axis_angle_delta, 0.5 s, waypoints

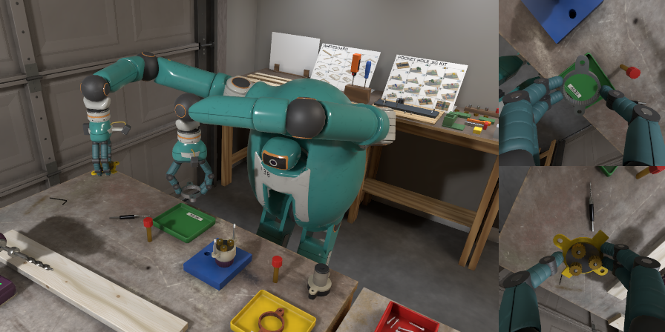R 463 -410 170, 0 1 -100, 75 66 1, 50, tips 0 -34 145, 12 33 147, -12 34 146. L 395 -137 161, 0 0 -100, 75 -66 0, 50, tips 0 34 145, 12 -34 147, -12 -34 146. Base. Camera 1101 511 721, -75 -48 -45, -56 83 4

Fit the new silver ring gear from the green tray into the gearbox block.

right position: 0.0 0.0 0.1; rotation: -0.60 -0.80 -0.09 0.1; gripper: 3.5; thumb: 0.0 0.8 -0.2; index: 0.0 -0.7 -0.1; middle: 0.0 -0.7 -0.1
left position: 4.1 11.8 0.2; rotation: 0.01 0.01 -1.00 35.4; gripper: 3.6; thumb: 0.0 -1.6 -0.4; index: 0.0 1.3 -0.2; middle: 0.0 1.3 -0.2
base: 0.0 0.0 0.0
